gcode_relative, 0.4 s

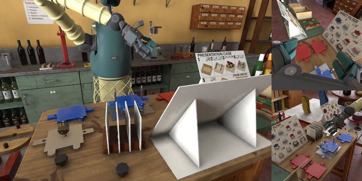R 718 145 297, 37 71 -60, 82 -55 -14, 112. Base. Camera 1468 -117 388, -91 22 -36, 23 97 0

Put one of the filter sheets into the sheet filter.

G91 G1 X110.3 Y-76.2 Z13.7 A-7.4 B1.6 C-20.5 S111.9
